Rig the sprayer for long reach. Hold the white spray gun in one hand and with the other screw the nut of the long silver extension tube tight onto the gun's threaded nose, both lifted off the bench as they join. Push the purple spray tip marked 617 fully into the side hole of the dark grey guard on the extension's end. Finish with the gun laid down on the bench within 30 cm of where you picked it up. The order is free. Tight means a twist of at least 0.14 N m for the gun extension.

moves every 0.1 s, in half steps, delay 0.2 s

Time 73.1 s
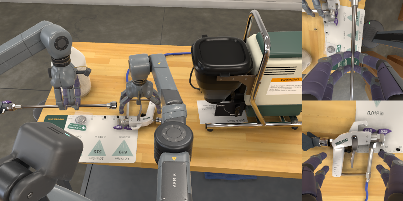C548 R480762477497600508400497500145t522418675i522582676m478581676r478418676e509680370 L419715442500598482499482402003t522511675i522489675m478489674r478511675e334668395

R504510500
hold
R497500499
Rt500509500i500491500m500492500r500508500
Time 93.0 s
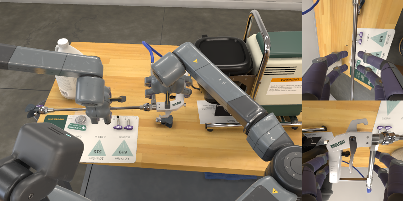C548 R509709452504583556400503503115t522432677i522566676m478568676r478423676e572658335 L450716438498588547502547412026t523522676i522477676m478477676r478523676e355617392

R502484477536500508500 L495504508437500502500e509566540
R502486477535500506500 L496504505442498502500e524550537
R500488478533500507500 L499502503446498501500m500501500e530544535
R499490479530500509500 L498504504451500501500t500496500i500505500m500506500r500495500
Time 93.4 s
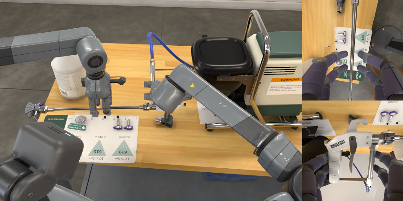C548 R509705450505563578400502504115t522432676i522566676m478568676r478423676e579660323 L449716439498600502502502400026t523522676i522477676m478477676r478523676e351636401

R498490482529500508500 L496504505455500500500
R498492482526500507500 L498502504460500500500t500496500m500506500r500495500
R499494484522500508500i501448493m501446494r501568494 L501502502467500500500t500496501i500505500m500506500r500495500
R500492488514500507500 L502502499478500500500t500496500i500505500m500506499r500495500
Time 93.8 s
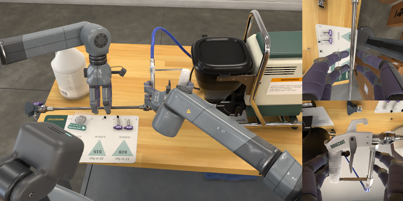C548 R509703446504543590400501504115t522432676i522566676m478568676r478423676e583664315 L449716439498594466502466406019t523519676i522481676m478482676r478519676e358643407

L501500497491500501500t500496500i500505500m500502500r500495500
Lt500495500i500505500r500495500
R499494498500502507500 Lt500495500i500505500m500499500r500495500
Lt499500500i500501500r500495500
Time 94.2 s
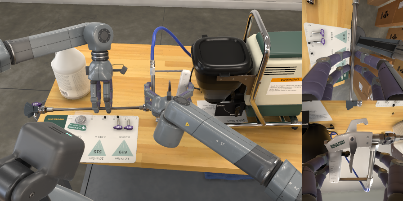C548 R509703445503535594400500504115t522432676i522566676m478568676r478424676e585667311 L449716439498588453502453412009t523515676i522486676m478486676r478514676e363646411

Lt500492496i500513494m500514494r500489495
Lt500481490i500530484m500532484r500473485
R500496500498502508500 L498500497504500500500t500470483i500543472m500544473r500460473
R499496503490502506500 L500498496516500499500t500470482i500544471m500544471r500458471
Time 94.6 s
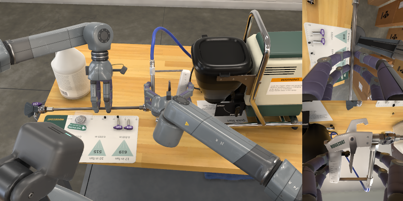C548 R509702445504535593400500504115t522432676i522566676m478568676r478424676e585667311 L449716439498588453502453412005t522512675i522487676m478486676r478511676e363646411

R500496507483500506500 L498496494529500500500m500543472r500459472
R499498510478500507500 L497496492536500501500r500460473
R499500510473500506500 L499496491542500499500t500472484e464472473
R500500514468500506500 L499496491548500500500e463474472
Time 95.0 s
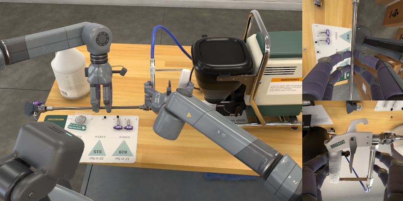C548 R509703447503544590400499504115t522432677i522566676m478568676r478424676e584666313 L449717439498594467502467406002t522510674i522489675m478488675r478509674e359645409

R500504514467500507500 L499496491552500500500e463480472
R500506514464500507500 L499498491555500500500
R501506516462500508500 L499498491558500501500
R501506516459498507500 L499500491560500501500
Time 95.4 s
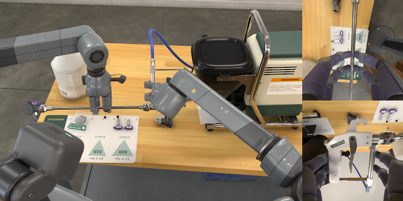C548 R509706450503565576400500504115t522432677i522566676m478568676r478424676e581661321 L449717439498600504501504400002t522510674i522489675m478488675r478509674e351640403

R500508514459498507500 L498502489562498500500
R500510514459498507500 L499502491562498500500
R501512513458498508500 L499504491562500500500e527468502
R500514512458498508500 L500504493563500502500
